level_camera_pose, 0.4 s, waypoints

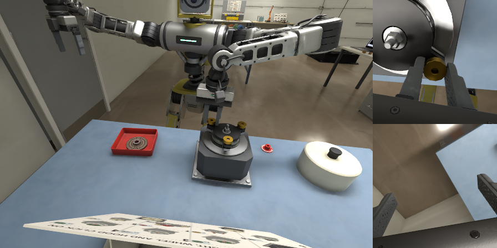R -467 167 750, 0 100 0, 90 0 -44, 110. L 95 329 495, 0 100 1, -96 0 27, 28. Base. Camera 498, 1 57 82, 100 -2 0
R383542438500600500590500456110 L524582374500600501404500527028 B500500500

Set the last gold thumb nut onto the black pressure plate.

R383542437 L524583373500600500449500586039
